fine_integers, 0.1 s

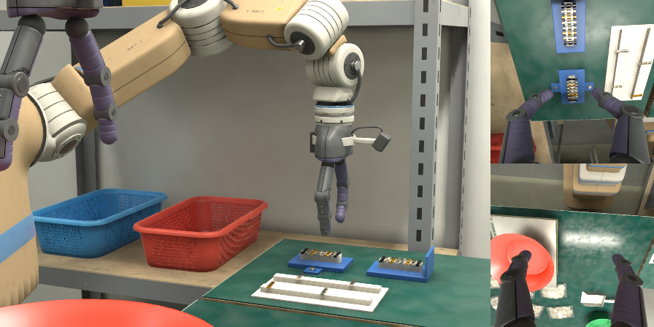R 379 -153 275, 0 0 -100, 0 100 0, 126, tips 0 -74 146, 0 74 147. L 447 454 77, 0 0 -100, -3 -100 0, 62, tips 0 40 146, 0 -39 147. Base. Camera 741 -669 355, -36 92 -16, 93 36 -1
37944,-15301,27520,-4,-31387,37,12610,0,-7440,14611,0,7365,14673,44722,45429,7686,-31386,413,-19,6175,0,3964,14603,0,-3871,14673,0,0,0

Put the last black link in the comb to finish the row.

37944,-15280,27525,-4,-31398,23,12610,0,-7436,14613,0,7360,14675,43675,45506,10483,-31398,309,16,6226,0,3971,14564,0,-3900,14649,3,-5,0
